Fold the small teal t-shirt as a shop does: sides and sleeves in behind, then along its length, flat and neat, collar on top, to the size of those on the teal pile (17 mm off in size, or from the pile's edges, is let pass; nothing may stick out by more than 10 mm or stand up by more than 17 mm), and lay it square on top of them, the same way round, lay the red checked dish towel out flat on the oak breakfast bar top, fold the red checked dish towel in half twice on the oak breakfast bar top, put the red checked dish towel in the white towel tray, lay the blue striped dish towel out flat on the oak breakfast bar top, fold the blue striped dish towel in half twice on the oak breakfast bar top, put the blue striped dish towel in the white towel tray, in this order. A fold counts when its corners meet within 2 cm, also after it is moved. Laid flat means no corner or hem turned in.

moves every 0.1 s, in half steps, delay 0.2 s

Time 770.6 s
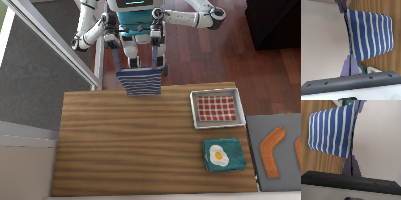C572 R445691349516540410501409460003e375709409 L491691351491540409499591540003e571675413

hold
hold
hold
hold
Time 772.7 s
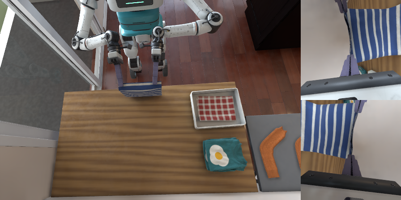C572 R446706330515537409501407462003e372714414 L492706332492537408499593538003e570683413

R502536465498500500500 L502534465e491510496
R502536465 L502536463498500500500e488508494
R502534463 L502536463e489514496
R502534465498500498500 L502536465498500500500e487518497
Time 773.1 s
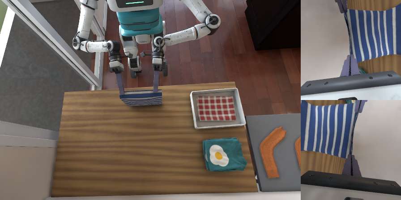C572 R446714322515536408502407463003e373716415 L492714324491536407499593537003e568686412

R503534467 L501534467
R501534469 L502534471
R500534471498500500500 L502534471498500500500
R502534473 L502534471
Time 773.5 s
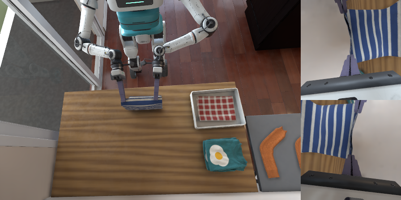C572 R447721314515535408501407464003e375717415 L492722316491536407499593536003e565690412

R502534471 L502534471
R502532473 L502530473
R500520484 L501520485
hold
